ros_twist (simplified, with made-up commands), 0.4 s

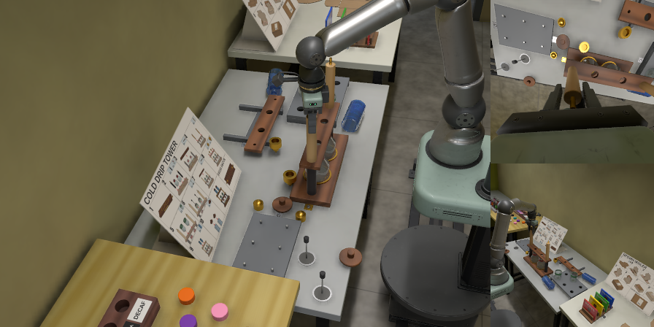R 435 209 293, 0 0 -100, 30 -95 0, 40. Camera 178 1348 1217, 28 -69 -67, -95 -30 -8

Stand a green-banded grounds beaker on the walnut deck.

twist: {linear: {x: 0.001, y: -0.001, z: 0.000}, angular: {x: 0.00, y: 0.00, z: 1.99}}
gripper: {position: 0.040}
